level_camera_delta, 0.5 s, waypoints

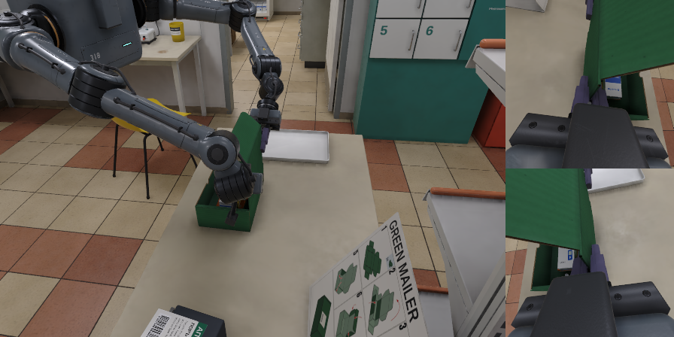R -30 561 738, 12 57 81, 99 0 -15, 8. L 3 561 906, -20 58 -79, -97 0 25, 8. Base. Camera 722, -2 58 82, 100 3 0

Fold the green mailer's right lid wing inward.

R501500500500503500550 L499500500500500500550 B500500500
